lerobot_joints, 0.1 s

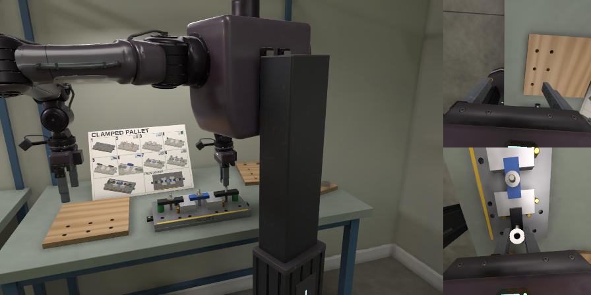R joints 82 27 -116 126 -70 -23 -62, 268 -88 114, 0 -1 -100, 93 -38 0, 26. L joints 99 90 -111 117 -79 -6 2, 347 411 194, 0 0 -100, 91 -40 0, 102. Torso joints 888. Base. Camera -537 547 525, 76 -59 -27, -62 -79 -2
{"right_j1.pos": 82.4, "right_j2.pos": 27.5, "right_j3.pos": -116.1, "right_j4.pos": 126.2, "right_j5.pos": -69.6, "right_j6.pos": -22.8, "right_j7.pos": -61.6, "right_grip.pos": 23, "left_j1.pos": 99.0, "left_j2.pos": 90.2, "left_j3.pos": -111.0, "left_j4.pos": 116.9, "left_j5.pos": -79.3, "left_j6.pos": -5.6, "left_j7.pos": 2.3, "left_grip.pos": 92, "t1.pos": 887.8, "forward.pos": 0.0, "left.pos": 0.0, "turn_left.pos": 0.0}

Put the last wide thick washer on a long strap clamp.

{"right_j1.pos": 82.1, "right_j2.pos": 27.7, "right_j3.pos": -116.3, "right_j4.pos": 125.9, "right_j5.pos": -69.3, "right_j6.pos": -23.2, "right_j7.pos": -62.1, "right_grip.pos": 0, "left_j1.pos": 99.0, "left_j2.pos": 90.3, "left_j3.pos": -111.0, "left_j4.pos": 116.9, "left_j5.pos": -79.2, "left_j6.pos": -5.6, "left_j7.pos": 2.3, "left_grip.pos": 92, "t1.pos": 887.8, "forward.pos": 0.0, "left.pos": 0.0, "turn_left.pos": 0.0}
